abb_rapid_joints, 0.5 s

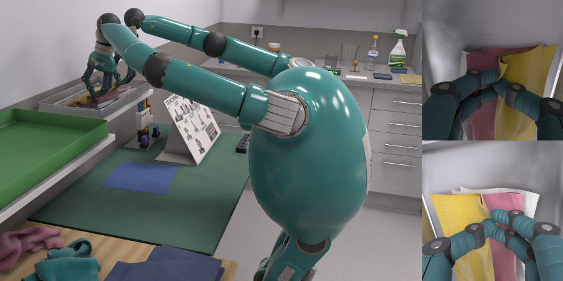R joints 114 28 -66 39 -98 94 34, 663 -78 378, 28 0 -96, -96 -2 -28, 0, tips 0 -4 141, 12 6 144, -12 3 145. L joints 113 33 -66 46 -96 95 38, 656 103 375, 27 1 -96, 96 2 27, 0, tips 0 10 142, 12 -1 144, -12 0 144. Torso joints 469. Base. Camera -131 1350 776, 27 -89 -36, -95 -31 3
T_ROB_R: MoveAbsJ [114.3,27.9,-65.8,38.6,-97.5,94.0,34.0], vmax, fine, tool0;
T_ROB_R: g_MoveTo 0.0;
T_ROB_R: Set_thumb [0.0,-4.2,141.3];
T_ROB_R: Set_index [11.5,5.6,144.4];
T_ROB_R: Set_middle [-11.5,2.6,145.5];
T_ROB_L: MoveAbsJ [112.7,33.4,-66.5,46.1,-96.1,94.7,37.8], vmax, fine, tool0;
T_ROB_L: g_MoveTo 0.0;
T_ROB_L: Set_thumb [0.0,10.1,141.9];
T_ROB_L: Set_index [11.5,-0.7,144.2];
T_ROB_L: Set_middle [-11.5,0.0,143.9];
Set_torso [469.5];
Set_base [0.0,0.0,0.0];

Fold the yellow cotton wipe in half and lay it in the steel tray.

T_ROB_R: MoveAbsJ [113.4,29.6,-65.7,42.8,-97.4,94.2,36.3], vmax, fine, tool0;
T_ROB_R: Set_thumb [0.0,13.8,130.7];
T_ROB_R: Set_index [11.5,-11.3,135.5];
T_ROB_R: Set_middle [-11.5,-17.0,134.4];
T_ROB_L: MoveAbsJ [111.9,34.6,-66.4,49.4,-96.0,94.7,39.7], vmax, fine, tool0;
T_ROB_L: Set_thumb [0.0,-8.7,131.4];
T_ROB_L: Set_index [11.5,15.8,134.7];
T_ROB_L: Set_middle [-11.5,15.3,135.5];
Set_base [0.0,-0.1,0.0];
